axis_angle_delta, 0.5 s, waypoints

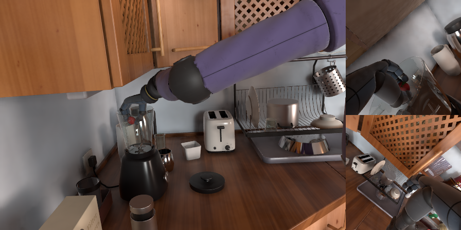R 414 13 571, 0 0 -100, 100 0 0, 83, tips 17 -11 104, 26 92 107, 7 92 107. L 415 763 284, 10 32 -94, -34 -88 -33, 21, tips 17 -22 105, 26 -59 106, 7 -59 107. Camera -419 544 512, 96 9 -26, 7 -99 -8

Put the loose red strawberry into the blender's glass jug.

right position: 0.0 0.0 0.0; rotation: 0.74 -0.67 -0.04 0.1
left position: -0.1 0.0 0.0; rotation: 0.78 -0.62 -0.05 0.9; gripper: 2.3; thumb: 0.0 0.2 0.0; index: 0.0 -0.2 0.0; middle: 0.0 -0.2 0.0
